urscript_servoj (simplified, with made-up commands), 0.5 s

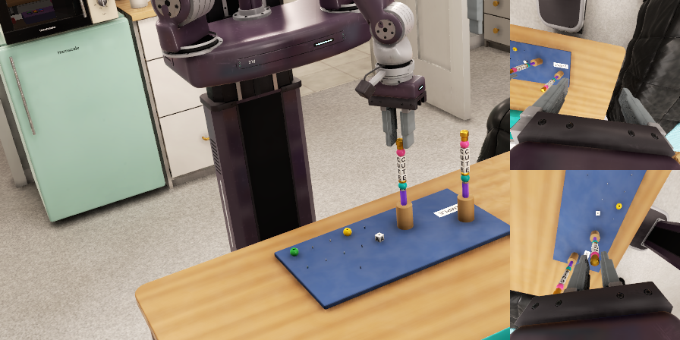R joints -38 42 23 82 0 32 -83, 410 80 201, 0 0 -100, -86 -51 0, 24. L joints 32 5 28 106 0 41 -32, 343 364 350, 0 0 -100, 0 100 0, 94. Torso joints 791. Base. Camera 1473 -590 778, -85 30 -43, 39 91 -15
right: servoj([-0.6550, 0.7331, 0.4101, 1.4394, -0.0020, 0.5528, -1.4457])
right: rq_move(191)
left: servoj([0.5530, 0.0816, 0.4957, 1.8534, -0.0009, 0.7116, -0.5524])
left: rq_move(0)
set_torso([0.791])
set_base([0.000, 0.000, 0.0000])

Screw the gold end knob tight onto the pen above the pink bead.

right: servoj([-0.6555, 0.7329, 0.4135, 1.4340, -0.0054, 0.5548, -0.9776])
right: rq_move(231)
set_base([0.000, 0.000, 0.0001])
